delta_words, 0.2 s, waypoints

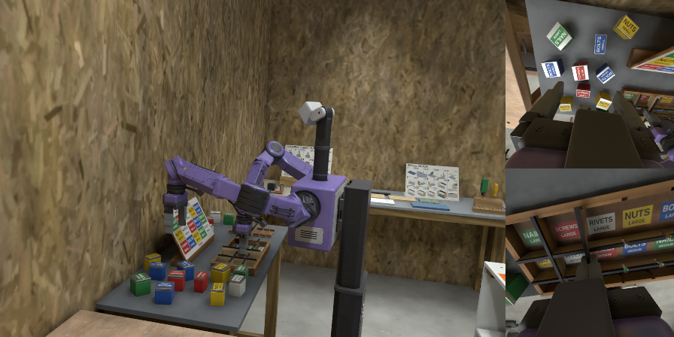R -9 634 1730, 1 100 0, 22 0 98, 4. L -253 462 1480, 0 100 0, 28 0 96, 94. Base. Camera 682, 1 16 99, 100 -5 0

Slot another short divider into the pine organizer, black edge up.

R down 8 tipaway 0 close 4 L right 0 B500500500
